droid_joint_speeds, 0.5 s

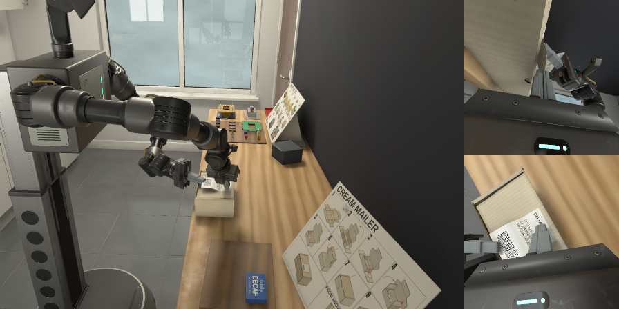R joints 92 15 -123 86 -26 4 -87, 598 -18 93, 17 50 -85, 94 -33 0, 0. L joints 39 22 -107 103 65 -26 -60, 503 4 93, 85 -52 -5, 5 0 100, 0. Torso joints 792. Base. Camera 581 -1183 746, 3 91 -41, 100 -1 4

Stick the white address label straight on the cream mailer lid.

[0.00, 0.00, 0.00, 0.00, 0.00, 0.00, 0.00, 1.00, -0.07, 0.01, 0.00, 0.15, 0.09, 0.00, -0.19, 0.88, 0.000, 0.000, 0.000, 0.000]
